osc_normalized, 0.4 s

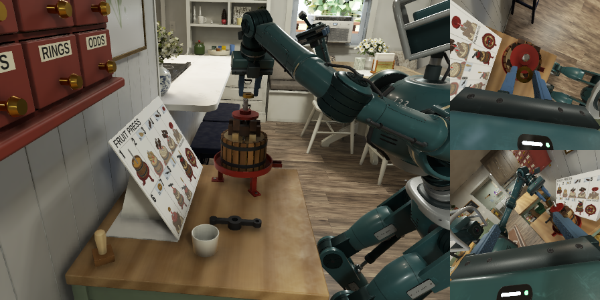R 325 -323 446, 30 95 -7, 86 -30 -41, 110. L 527 -3 321, 6 -41 -91, -99 -15 0, 33. Base. Camera 520 965 550, 7 -92 -40, -100 -8 2

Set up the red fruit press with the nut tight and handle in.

[0.000, 0.000, 0.000, 0.000, 0.000, 0.000, -1.00, 0.031, -0.179, -0.024, -0.011, -0.006, -0.001, 0.99, 0.000, 0.000, 0.000]
